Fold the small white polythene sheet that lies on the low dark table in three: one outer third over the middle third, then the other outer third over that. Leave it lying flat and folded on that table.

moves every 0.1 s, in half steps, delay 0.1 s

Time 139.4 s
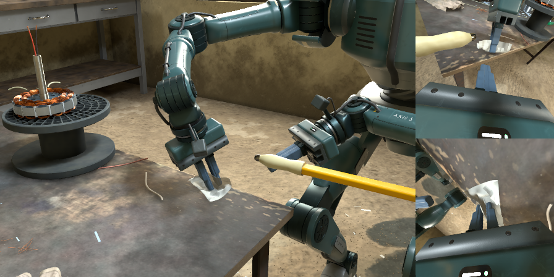C522 R500602441537592513414539468009e487536508 L526593445412540475473500596000e618563396

R483506466503592446500e502530520 L426500492492482519500
R482508470496590452500 L433500490493484517500
R484508481491582461500 L447500492495488514500
R487510489488570471500 L457504490495490512500
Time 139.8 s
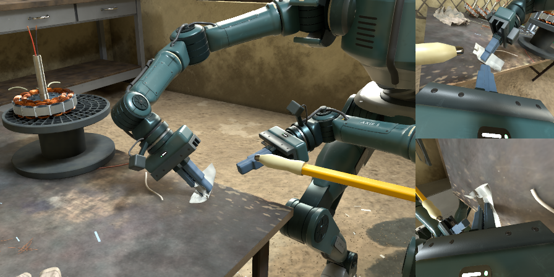C522 R497602434568571479433571522002e487542511 L511593443411526462460500592000e609567406

R492512497491550483500 L465504489495492510500
R496512500495532490500 L471506488496494506500
R498512500498516496500 L483504491
L494502498500500502500
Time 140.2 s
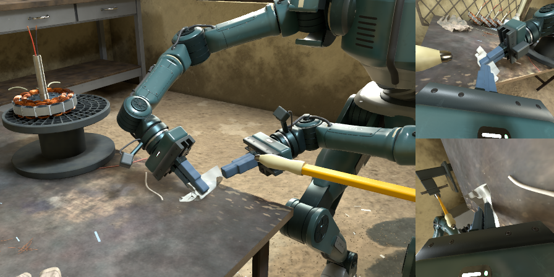C522 R495601433565560453452580536002e488546524 L504594441412519456455500589000e605568412

R500514502
hold
L500500500
L498500502
L489504507
L481510512
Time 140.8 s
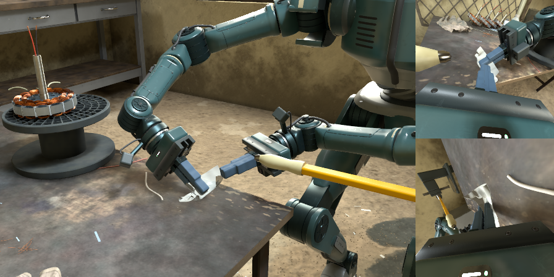C522 R495601433565559452452580536002e488546525 L504593441412519456456500590000e605569412

L479514516e482498521
L483516515
L485518511
L489520507
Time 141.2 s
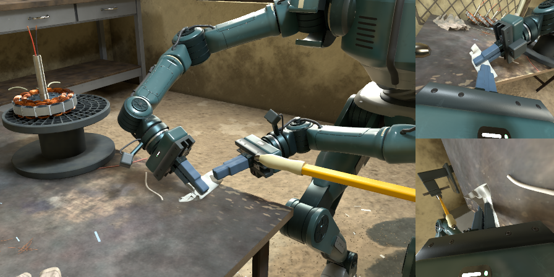C522 R495601433565559452452580536002e488546525 L500596444412519456456500590000e601569417

L492518505
L496516502
L498514502
R500512502502500502510 L500512502
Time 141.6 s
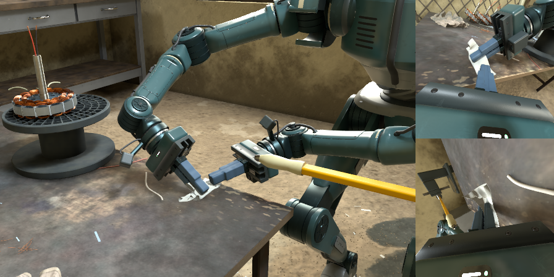C522 R495601433565559452452580536002e488546525 L498599445412519456455500590000e601570420

R500500502505500506500
R500490502511500513521
R493490507520498528500e490460501
R487492511529496541517
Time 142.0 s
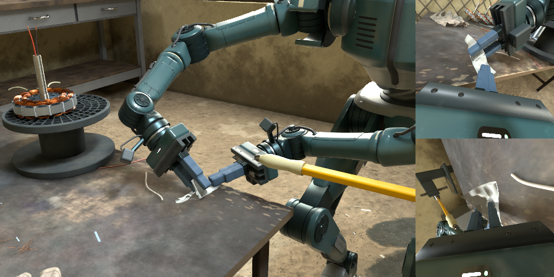C522 R495600433562563454449577538020e487544525 L498600445412518456455500590000e601571420

R485492513538496551500
R483496515541496558512
R483506511539494559500
R487516507538492555500
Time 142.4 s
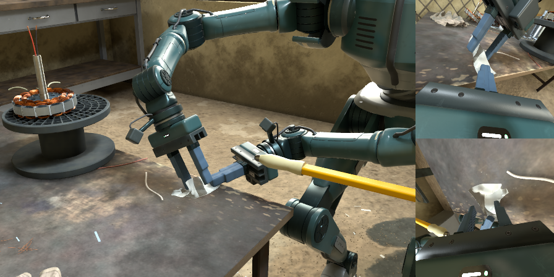C522 R492598436531593479424537553044e485533519 L498600445412518456455500590000e601571420

R491520507528492545500
R493518507521494532500e503488464
R495518508514498521500e502488472
R498514502509500515500e501492482
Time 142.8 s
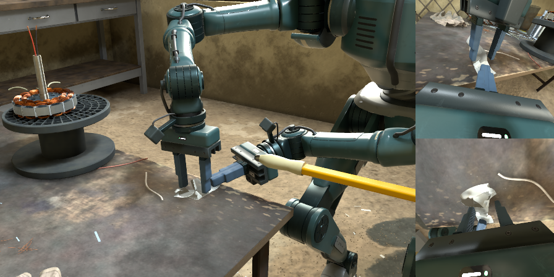C522 R491602437502600499415502553044e486530510 L498600445412518456455500590000e601571420

R500508502e501502492 Le498498498
hold
R500502502500500500500
hold
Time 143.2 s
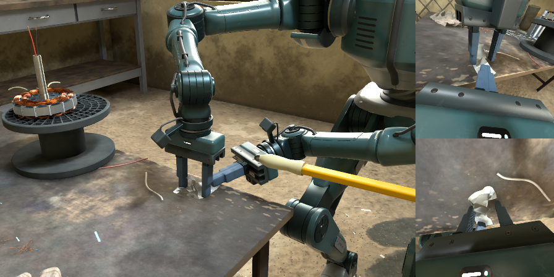C522 R490604438497600502415497553044e486530509 L498600445412518456456500590000e600570420

hold
hold
R500494502500502500500
R498484504500504500503
R491478507500506500500
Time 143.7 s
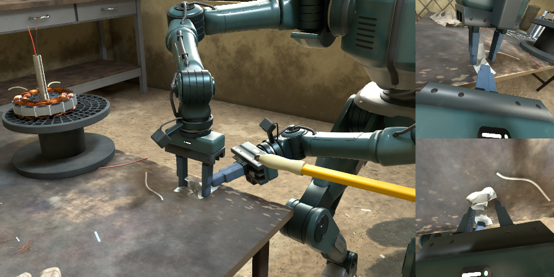C522 R490603438497600502415497553044e486530509 L498600445412518456456500590000e600570420

R483478507500508500500
R478482500500508500500
R477490490500510500500
R479500484500510500500
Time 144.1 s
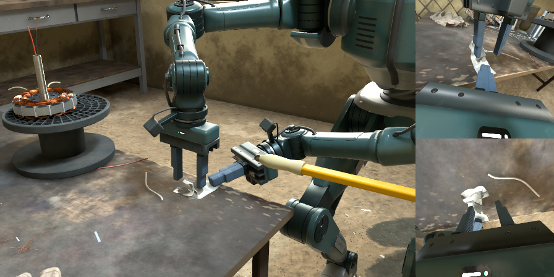C522 R487599439497600502418497558047e485528511 L498600445412518456456500590000e600570420

R481506482500508500500
R485512483
R489514487500502500500
R495510494
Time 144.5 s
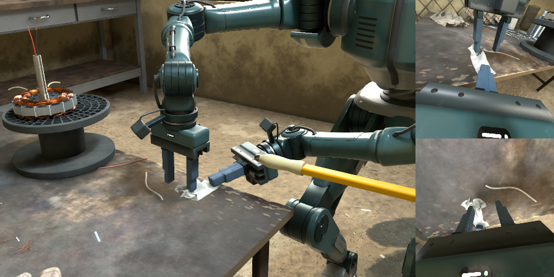C522 R483599436498600502422497562047e486529508 L498600445412518456456500590000e600570420

R498504496
hold
hold
hold
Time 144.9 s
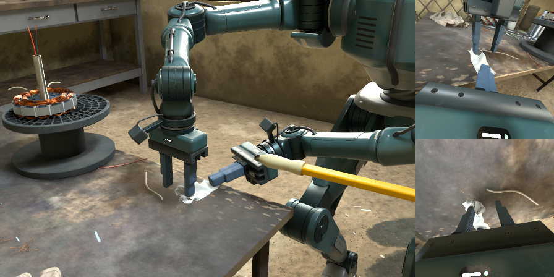C522 R483601434497600502422497563047e486529506 L498600445412518456456500590000e600570420

R500504496
R503506492
R503510488
R501512488
R501512492502500502500
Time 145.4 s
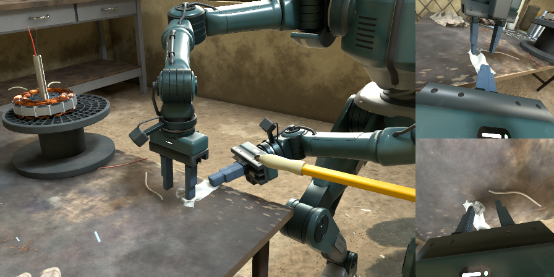C522 R483602433497600502422497563047e487530504 L498600445412518456456500590000e600570420

R500512496
R498508498502500502500
hold
hold
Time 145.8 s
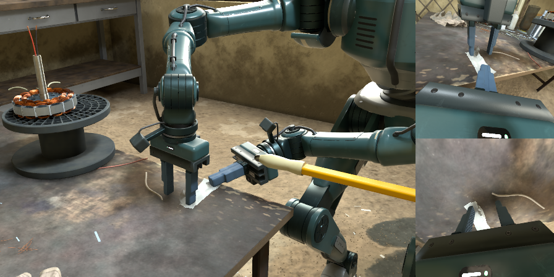C522 R483603432496600503422495563047e487531503 L498600445412518456456500590000e600570420

hold
hold
R502504500506500504495
R504502496509500511487
R504502494511498515500
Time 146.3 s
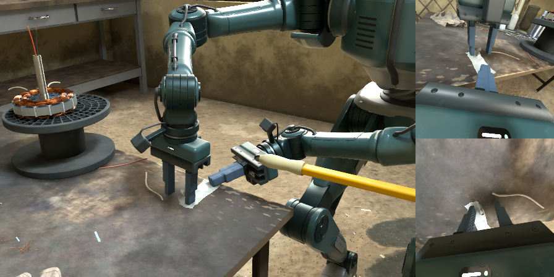C522 R484603431494600505422492562038e487531502 L498600445412518456456500590000e600570420

R504500496515496517492
R506502495515496517500
R506502495513496517493e511490467
R506504495509496513500
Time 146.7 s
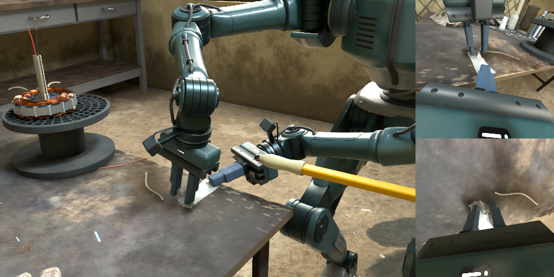C522 R485603430483598514422478559022e489530496 L498600445412518456456500590000e600570420

R504504496504498504497
R506504497480500472500
R504502494459500442505
R503498490462500449500
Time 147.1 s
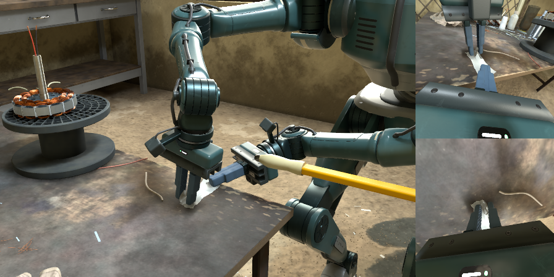C522 R486603429492599506420490559016e489529496 L498600445412518456456500590000e600571420

R507498485476500470504
R509502485493500491500
R505508490504502504500 L500504500
R504508494507500509500
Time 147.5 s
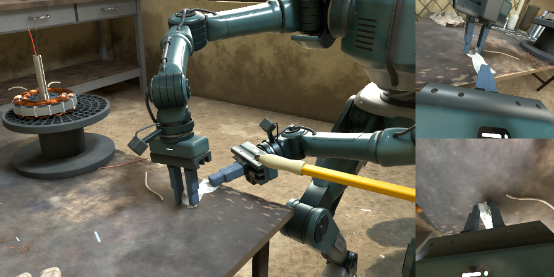C522 R488603426511599492420513559024e487533504 L498600445412518456456500590000e600571420

R502506500505500508500
hold
R500504500502500502500
hold
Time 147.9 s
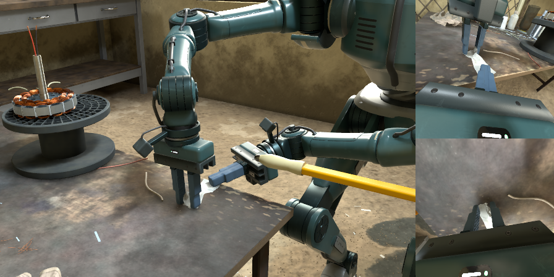C522 R488604426506600495420507560024e487533502 L498600445412518456456500590000e600571420

hold
R500494502502500502505e500488498
R498484506504500504503
R493472507505500506500
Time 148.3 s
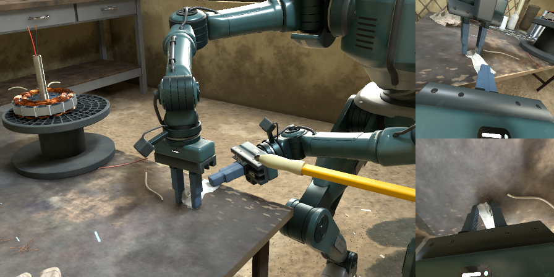C522 R488602426503600497420504560027e487531501 L498600445412518456456500590000e600570420

R493468509505500506485
R493474513504500504500
R491488515502500502482
R493498513
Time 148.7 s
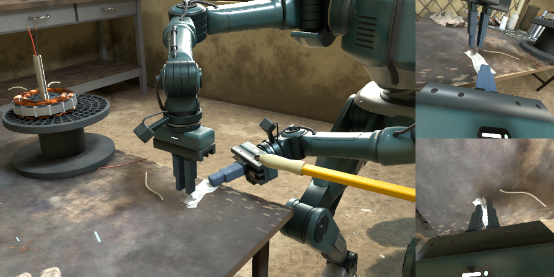C522 R486597429500600500420500560003e487528503 L498600445412518456456500590000e600570420

R497502510
hold
hold
R500502500
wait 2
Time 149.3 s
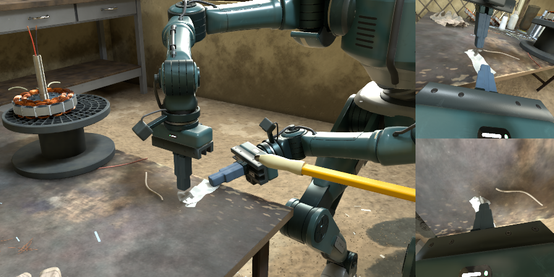C522 R486597431500600500420500560000e487528504 L498600445412518456456500590000e600570420

hold
R498502498502496500514
R496502496502492502529
R494506496503492506500
R494508498505492508532
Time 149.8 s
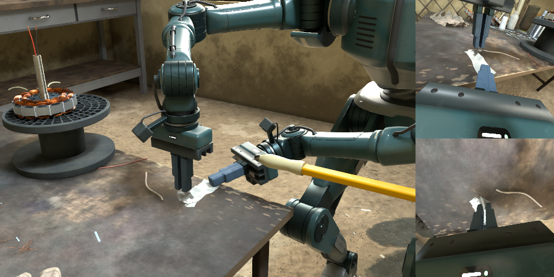C522 R485598430499600501418499557011e487528503 L498600445412518456456500590000e600570420

R496510498505490508500
R496512500503490506500
R496516500503494506500
R498518498504498504500
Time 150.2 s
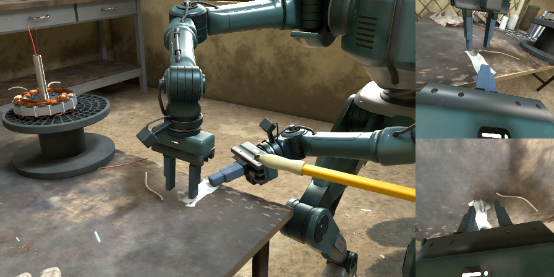C522 R484600430493600504415492551043e487529501 L498600445412518456456500590000e600570420

R500516498503500506500
R498512498503500506500
R500506500502500504500
hold
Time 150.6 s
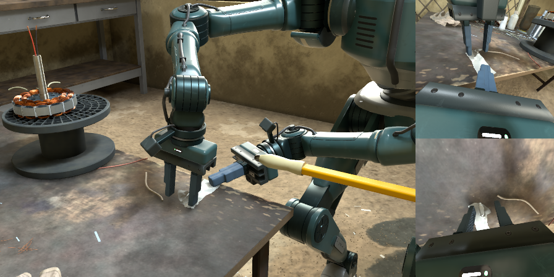C522 R484603429489599507415487550043e488530498 L498600445412518456456500590000e600570420

hold
hold
R500506500499500494496
R502508498497500492492
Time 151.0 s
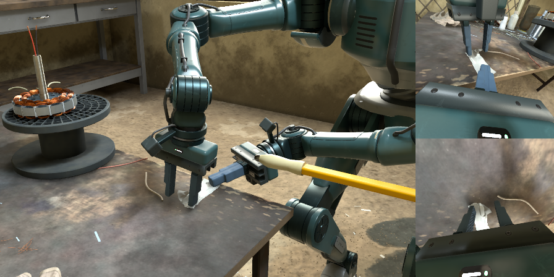C522 R484603429488599507415486550043e488530498 L498600445412518456456500590000e600570420

R504506498504500504500
R504500498512500521495
R506498497516500525500e514486457
R504498498514500525496
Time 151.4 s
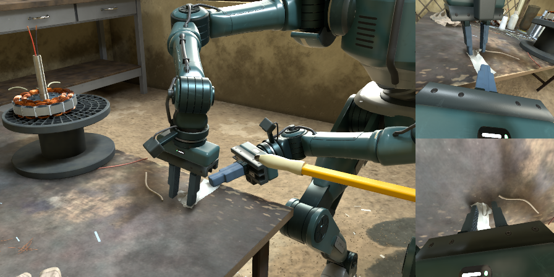C522 R485603429485598509415482550030e489530496 L498600445412518456456500590000e600570420

R506500497512500521500
R506502497511500517494
R506504497
R504504498502500504496
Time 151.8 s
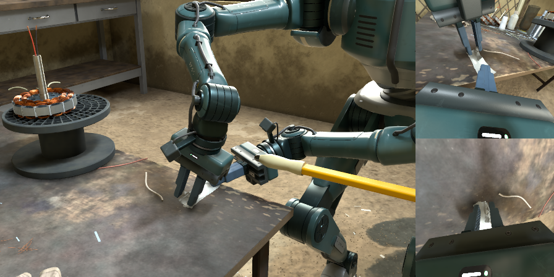C522 R486602428470594518419465547019e492528489 L498600445412518456456500590000e600570421

R502506498500500498500
R502506498497500494497
R502508498489500483500
R502508500486500475500
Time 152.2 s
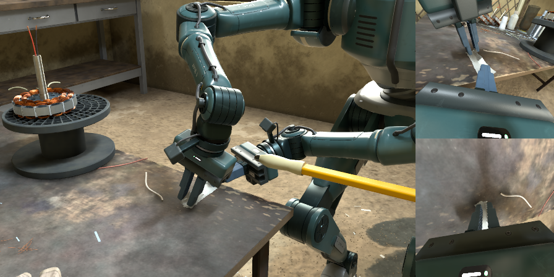C522 R487603427471594517419467548012e491529490 L498600445412518456456500590000e600570421

R502510500483500468500
R502510500479500464500
R500510502481500466500
R500510500484500473500
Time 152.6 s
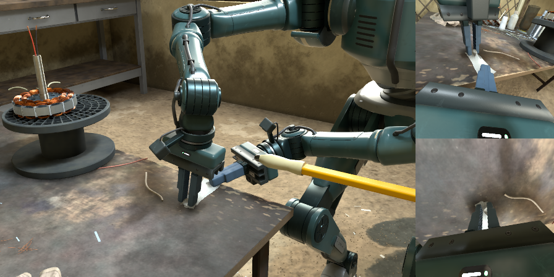C522 R487603427491599506414489551012e489530497 L498600445412518456456500590000e600570421

R500508500489500483500
hold
hold
hold
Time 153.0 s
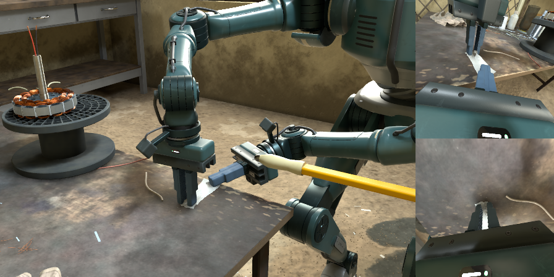C522 R487604427503600498414504551012e488532502 L498600445412518456456500590000e600570421

R500498502502500502504
R500488502504502504500
R496476496504502504500e500484494
R495472494502504504484e501480492
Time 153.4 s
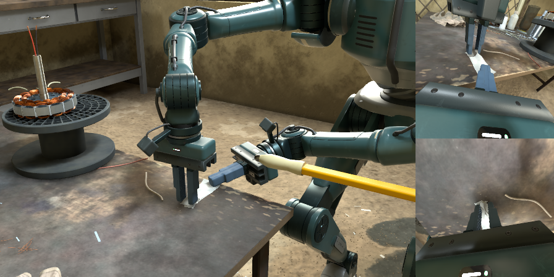C522 R487602428501600499414501552016e488532501 L498600445412518456456500590000e600570421

R493480491502504502500
R491490491500504500500
R493498493
hold
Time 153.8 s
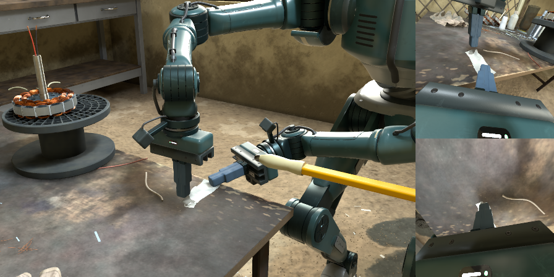C522 R485598426500600500416500554000e488529499 L498600445412518456456500590000e600570421

hold
hold
R506508500500498500500
R512514503500496500500
R510520505502496500500
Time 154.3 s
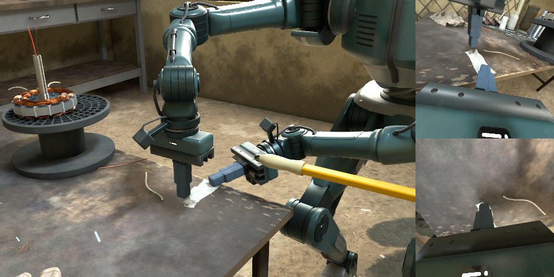C522 R486599426500600500415500553000e488529499 L498600445412518456456500590000e600570421

R501522508502496500500
R496520506
R496518506
hold
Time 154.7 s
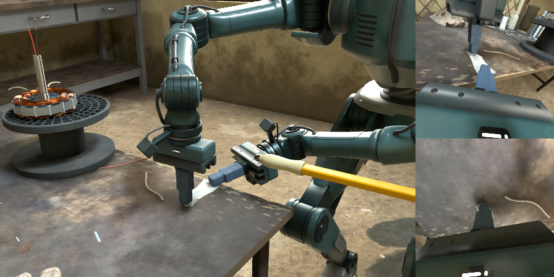C522 R486603427500600501414500551000e488531500 L498600445412518456456500590000e600570421

hold
R502492502500502500500
R505482506500504500500
R511482511500506500500
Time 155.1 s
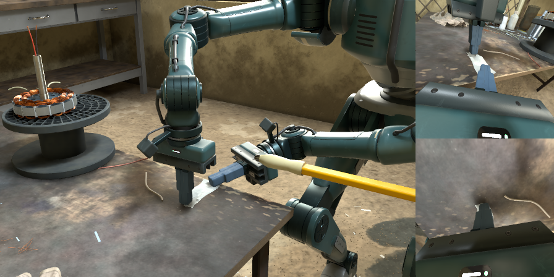C522 R487603428500600500415500552000e488531500 L498600445412518456456500590000e600570421

R517492517500508500500
R513504517500508500500
R503514512500506500500
R497518508
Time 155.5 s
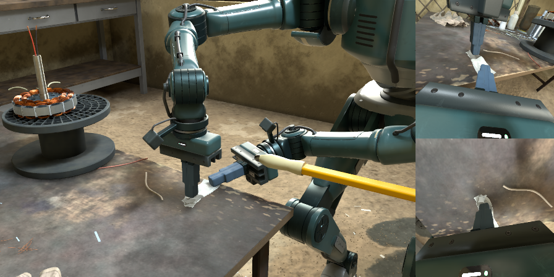C522 R489602431500600500417500556000e487530504 L498600445412518456456500590000e600570421

R496516506
R496510504
R498504502
R502494502
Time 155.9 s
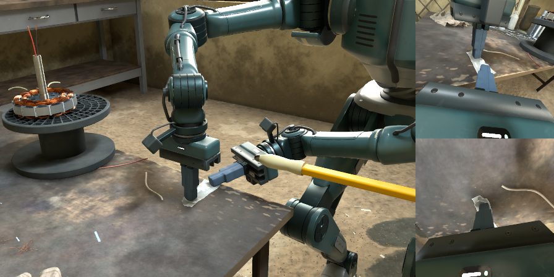C522 R489604432500600500418500557000e487532504 L498600445412518456456500590000e600570421

R506486504
R513486511500502500500
R518496520500504500500
R514506519500504500500
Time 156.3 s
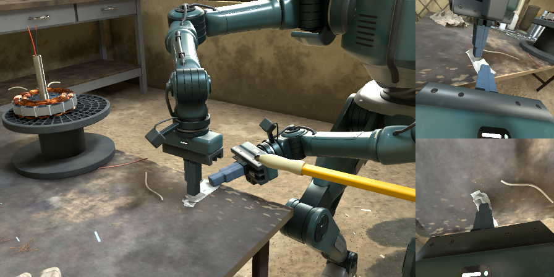C522 R491602434500600500418499558000e486531506 L498600445412518456456500590000e600570421

R505514512500504498500
R500514504e500500502
R500510502e500498498
R500506500e500498498 L504494498
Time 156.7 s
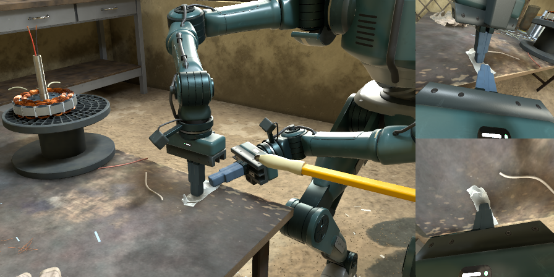C522 R492604436500600500420500560000e486531508 L498600445412518456456500590000e600569421

L508486501
L521480510502502496500
L537480519505504490500
L548484524505508486500
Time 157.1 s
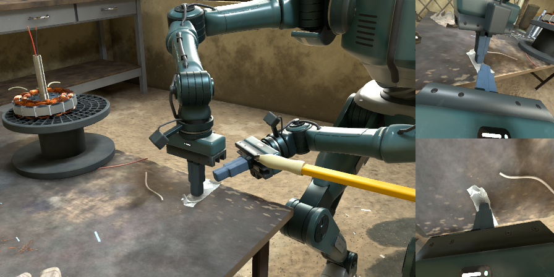C522 R492604436500600500420500560000e486531508 L502598447412521458457500590000e601569419

L554486527507512485500e519492463
L557488519507514485500e522488458
L556492507505514486500e528488454
L559494495505514486500e536488451
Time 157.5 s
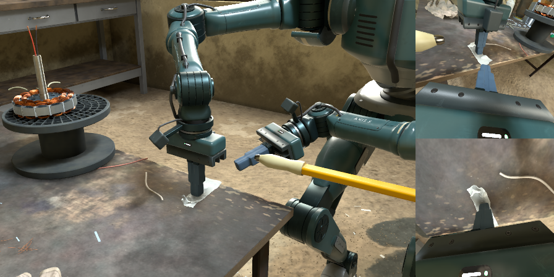C522 R492604436500600500420500560000e486531508 L514595452411533467465500594000e606568411

L563494485505514486500e545484446
L568496474503512486500e553478440
L565498467503512488500e557476443
L540500477502508494500e539484463
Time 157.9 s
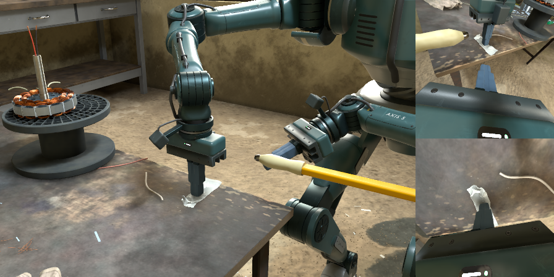C522 R492604436500600500420500560000e486531508 L528593448412542477475500597000e616564399

hold
L500500500
hold
hold
R496506496
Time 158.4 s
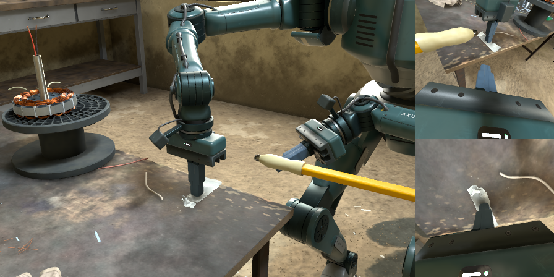C522 R492604436500600500420500560000e486531508 L531593446412544479477500597000e621562394

R493506489
R491506487
R493504485
R495494490
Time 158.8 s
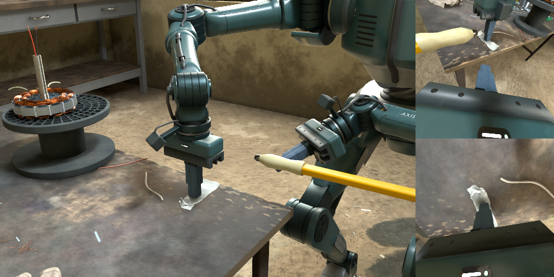C522 R491604434500600500420500560000e486531506 L531593446412544479477500597000e621562394

R497484492
R492470481500496500500
R485466469500492500500
R478476456500490500500
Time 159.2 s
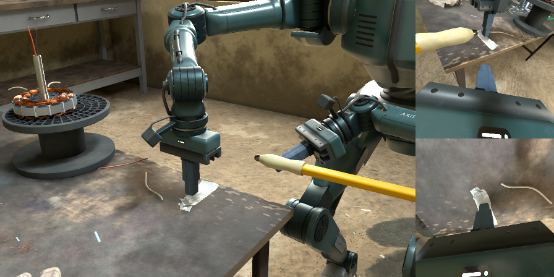C522 R489599430501600501419500558000e487530504 L531593446412544479477500597000e621562394

R474490450500492500500
R479500462
R490504479500498502500
hold
